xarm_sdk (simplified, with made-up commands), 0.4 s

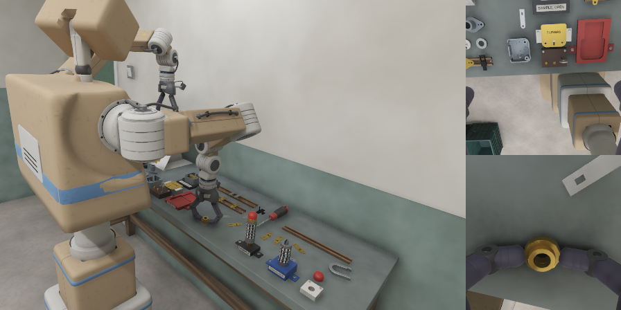R 356 -112 -2, 0 0 -100, 28 -96 0, 26, tips 0 -23 129, 0 20 130. L 399 206 327, 0 0 -100, 0 -100 0, 126, tips 0 75 146, 0 -74 147. Base. Camera -252 -782 569, 70 64 -32, 69 -72 7
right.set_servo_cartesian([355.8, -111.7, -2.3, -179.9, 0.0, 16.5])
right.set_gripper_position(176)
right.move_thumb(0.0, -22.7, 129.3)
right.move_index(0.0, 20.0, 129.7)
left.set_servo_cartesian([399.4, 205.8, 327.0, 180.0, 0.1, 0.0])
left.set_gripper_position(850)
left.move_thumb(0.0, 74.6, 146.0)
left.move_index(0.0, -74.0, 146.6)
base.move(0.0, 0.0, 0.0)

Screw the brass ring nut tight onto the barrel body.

right.set_servo_cartesian([355.4, -111.5, 65.5, -180.0, 0.0, 16.5])
right.set_gripper_position(76)
right.move_thumb(0.0, -20.1, 128.6)
right.move_index(0.0, 15.0, 128.7)
left.set_servo_cartesian([399.6, 205.8, 327.0, 179.9, 0.1, 0.0])
base.move(-0.1, -0.2, 0.0)
